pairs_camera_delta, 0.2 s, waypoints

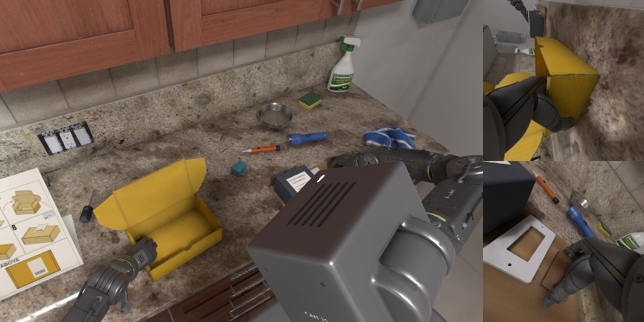R 353 53 1137, -4 68 73, -44 -67 60, 81, tips 13 -10 103, 17 87 105, 3 89 105, -11 89 102, -24 86 87. L -282 265 876, -44 15 89, -79 42 -46, 28, tips 12 -18 104, 18 -60 105, 3 -59 105, -11 -60 102, -23 -61 92. Base. Camera 868, 4 -69 -73

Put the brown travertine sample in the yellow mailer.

R: position x=+0 y=+1 z=+1 rotation rx=-0.4 ry=+0.1 rz=-0.1 grip=-11 thumb thumb_x=+0 thumb_y=+8 thumb_z=+1 index index_x=+0 index_y=-10 index_z=+1 middle middle_x=+0 middle_y=-11 middle_z=+0 ring ring_x=+0 ring_y=-10 ring_z=+0 little little_x=+0 little_y=-6 little_z=+3 | L: position x=+0 y=-1 z=+1 rotation rx=+0.0 ry=+0.0 rz=+0.0 grip=+1 thumb thumb_x=+0 thumb_y=+0 thumb_z=+0 index index_x=+1 index_y=+0 index_z=+0 middle middle_x=+0 middle_y=+0 middle_z=+0 ring ring_x=+0 ring_y=+0 ring_z=+0 little little_x=+0 little_y=+0 little_z=+0 | base forward=+0 left=+0 turn_left=+0.0
